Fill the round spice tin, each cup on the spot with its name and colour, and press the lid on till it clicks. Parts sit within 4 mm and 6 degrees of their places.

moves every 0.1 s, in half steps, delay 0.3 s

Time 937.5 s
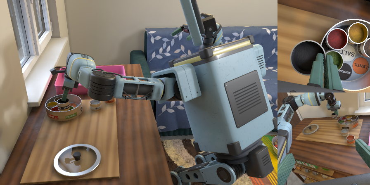C528 R558606606424530443441505581110e639652661 L410667536464593495487501599004e468610472

L515522560
L507526530
L503518510
hold
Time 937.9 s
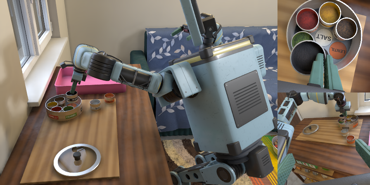C528 R558605607424530443441505581110e639652661 L415668557464593495489501599004e466601492

hold
hold
L500510500
L498524501
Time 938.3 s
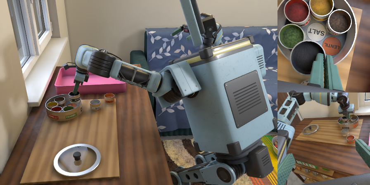C528 R558605606424530443441505581110e639652661 L416672562464593496489500599004e465601496

L498538501
L498544501
L502546499e491522505
L502542499
L500534500
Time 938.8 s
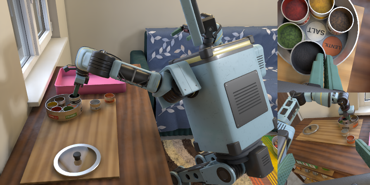C528 R558605606424530443441505581110e639652661 L415677562464593496489500599004e465602497

L500522500
L500512500
L500508500500500500510
L500502500500500500507
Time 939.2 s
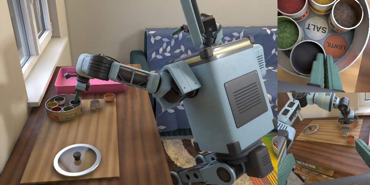C528 R558605606424530443441505581110e639652661 L416686562464593496489500599004e463606498

hold
hold
L500500500
hold
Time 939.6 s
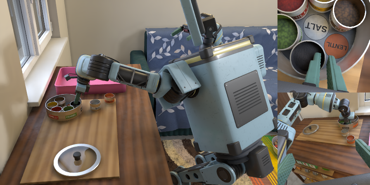C528 R558605606424530443441505581110e639652661 L416687562464593496489500599011e463607498

hold
L500484500
L503464501
L513442503500506500500
L524434503500514500504
L542446508499522498500
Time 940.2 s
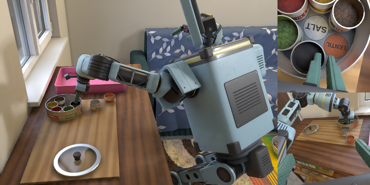C528 R558605606424530443441506581110e639652661 L415685562464593496489500599011e463606498

L557468511499530498500
L565484514499536498500
L569494512500536500504
L569504512500536500500
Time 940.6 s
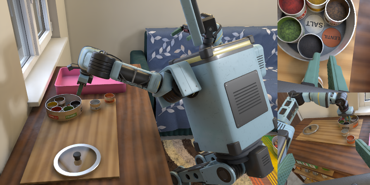C528 R558605606424530443441505581110e639652661 L422673563464593500501500600015e465602493

L567512513499536498500e499512480
L557528511499534498500
L543542509499530498500
L523544506501522497500
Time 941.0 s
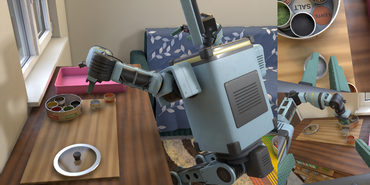C528 R558605606424530443441505581110e639652661 L437673566466593510528500596019e466601488

L508536503
L500520500500504500500
L500506500
hold
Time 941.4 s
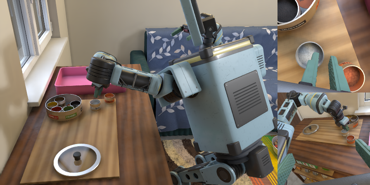C528 R558605606424530443441505581110e639652661 L445681568469594516546500589019e465604486

hold
L500512500
L499524498
L499526498
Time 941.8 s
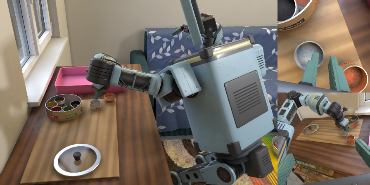C528 R558605606424530443441505581110e639652661 L445682568469594516547500588019e465605487

L500522500
L500514500
L500508500
hold
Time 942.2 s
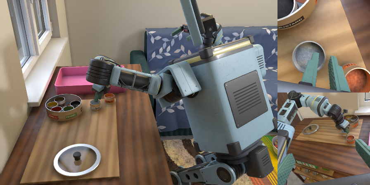C528 R558605606424530443441505581110e639652661 L445687568469594516547500588019e465606487

hold
L500500500500500500481
hold
hold
hold
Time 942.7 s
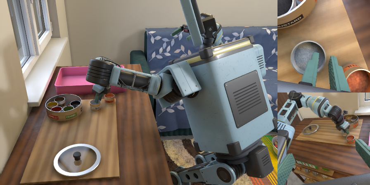C528 R558605606424530443441505581110e639652661 L445688568469594516547500588019e464607488

hold
hold
L498484501
L496464500
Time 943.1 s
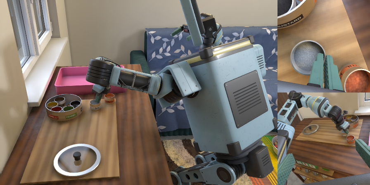C528 R558605606424530443441505581110e639652661 L445688568469594516547500588004e464607488

L490440498
L478426493500498500500
L455424491
L436434488500496500500
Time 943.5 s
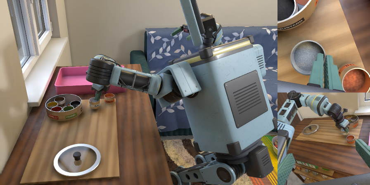C528 R558605606424530443441506581110e639652661 L444683568469594516547500588004e465606487

L418456485500496500500
L408474482500496500500
L403490482500494500500e494510510
L404498484501494502500e490514516
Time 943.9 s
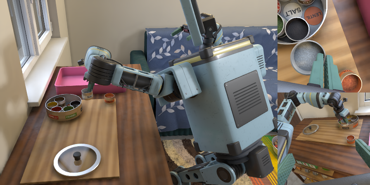C528 R558605606424530443441505581110e639652661 L433668565469594515545500589004e467603483

L411510485
L423516485501496502500
L450522490
L476522497
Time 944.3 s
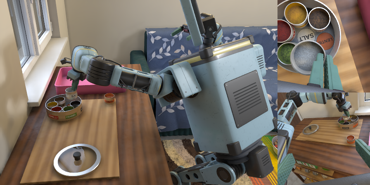C528 R558605606424530443441505581110e639652661 L413667561469594515542500591004e465605485

L493514499
hold
hold
hold
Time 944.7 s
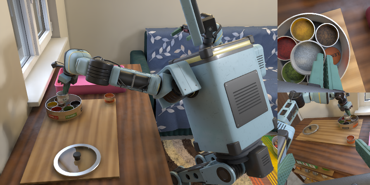C528 R558605606424530443441506581110e639652661 L404671560468594514540500592004e464607489

L502510499
L502522499
L500536500
L500544500
L500550500
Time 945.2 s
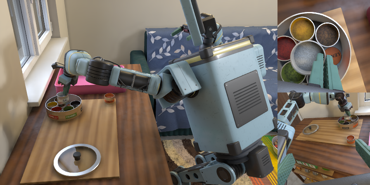C528 R558605606424530443441505581110e639652661 L404673559468594514540500592004e464607489

L500546500
L500536500
L501524502
L500514500
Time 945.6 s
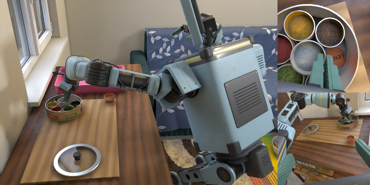C528 R558605606424530443441505581110e639652661 L404683559468594514540500591004e463610490

L500508500500500500510
L500504500500500500507
hold
hold
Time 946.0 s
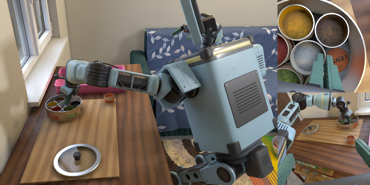C528 R558605606424530443441505581110e639652661 L404687560468594514540500591007e462611491

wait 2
L500480500
L503458501
L522438507497506499500e508484485
L542434512496514497503
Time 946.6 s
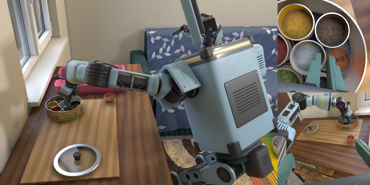C528 R558605606424530443441505581110e639652661 L404688559468594514540500591011e462612491

L554450517494526496500
L559474519491534496500
L562490520488538495500
L561496518491538496500
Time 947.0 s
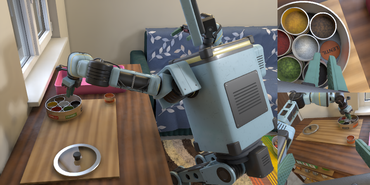C528 R558605606424530443441505581110e639652661 L410675561470594515547501588014e464608488

L561500518490536494500
L561500518490536494503
L559500519491538496500
L559500519491538496500
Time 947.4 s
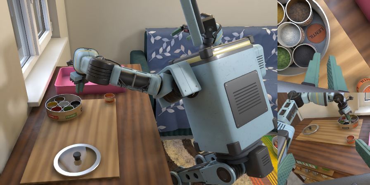C528 R558605606424530443441505581110e639652661 L423673566478596515569505572014e465606488

L561500518490536494500
L561502518490536494500
L560502517490538494500e497500517
L560500517490538494503e498498519
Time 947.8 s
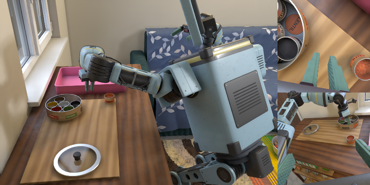C528 R558605606424530443441505581110e639652661 L436673570485598513587507550017e465604490

L560502517490536494500
L559502519491536496500
L558504517491536496500
L558508517492536493500
